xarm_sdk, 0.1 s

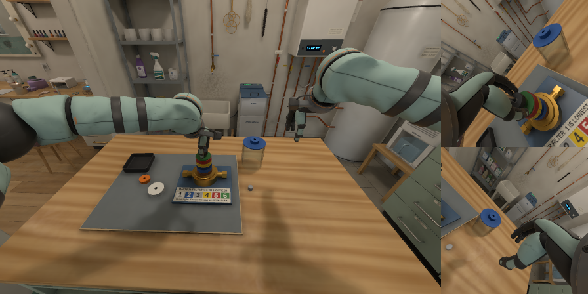R 570 -197 239, 0 0 -100, 100 0 0, 44, tips 12 11 104, 18 67 105, 3 68 105. L 596 69 151, 0 1 -100, -99 13 0, 38, tips 13 -14 104, 17 -64 105, 3 -65 105. Base. Head 1 28. Camera 157 1 487, 81 2 -59, 2 -100 0
right.set_servo_cartesian([570.1, -196.8, 239.1, 180.0, -0.1, 90.2])
right.set_gripper_position(465)
right.move_thumb(12.4, 10.7, 104.5)
right.move_index(18.1, 67.1, 105.3)
right.move_middle(3.1, 67.5, 104.8)
left.set_servo_cartesian([595.8, 68.7, 150.8, 179.8, 0.8, -97.6])
left.set_gripper_position(402)
left.move_thumb(13.0, -14.1, 104.4)
left.move_index(17.3, -64.5, 105.2)
left.move_middle(3.3, -65.2, 104.8)
base.move(0.0, 0.0, 0.0)
head.move(1.4, 28.4)

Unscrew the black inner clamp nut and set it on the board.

right.set_servo_cartesian([569.8, -196.3, 239.4, 180.0, 0.0, 90.2])
right.set_gripper_position(468)
right.move_thumb(12.6, 11.3, 104.5)
right.move_index(18.1, 67.7, 105.3)
right.move_middle(3.2, 67.2, 104.8)
left.set_servo_cartesian([596.4, 70.3, 150.4, 179.7, 0.4, -126.1])
left.set_gripper_position(400)
left.move_thumb(13.4, -13.8, 104.2)
left.move_index(17.4, -65.0, 105.2)
left.move_middle(3.3, -65.1, 104.9)
base.move(0.0, -0.1, 0.0)
